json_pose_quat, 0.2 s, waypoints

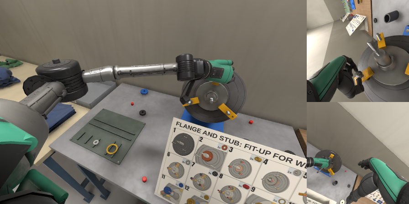R 473 -151 594, 0 0 -100, 100 0 0, 96, tips 15 -12 123, 21 106 124, 4 106 125, -13 107 122, -28 104 102. L 622 9 304, 93 2 -37, -2 100 1, 10, tips 18 -29 107, 18 -63 108, 6 -44 65, -10 -42 58, -21 -41 53. Base. Head 26 39. Camera 89 37 565, 68 33 -65, 43 -90 -1
{"right": {"position": [0.473, -0.151, 0.594], "rotation": [0.000, -0.707, -0.707, 0.000], "gripper": 0.096, "thumb": [0.015, -0.012, 0.123], "index": [0.021, 0.106, 0.124], "middle": [0.004, 0.106, 0.125], "ring": [-0.013, 0.107, 0.122], "little": [-0.028, 0.104, 0.102]}, "left": {"position": [0.622, 0.009, 0.304], "rotation": [0.562, -0.006, 0.827, 0.009], "gripper": 0.010, "thumb": [0.018, -0.029, 0.107], "index": [0.018, -0.063, 0.108], "middle": [0.006, -0.044, 0.065], "ring": [-0.010, -0.042, 0.058], "little": [-0.021, -0.041, 0.053]}, "base": [0.000, 0.000, 0.000], "head": [0.447, 0.684]}

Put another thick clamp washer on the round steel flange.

{"right": {"position": [0.474, -0.151, 0.594]}, "left": {"position": [0.636, 0.010, 0.299], "rotation": [0.563, -0.006, 0.827, 0.009], "gripper": 0.000, "thumb": [0.017, -0.032, 0.105], "index": [0.019, -0.058, 0.105], "middle": [0.006, -0.044, 0.064]}}
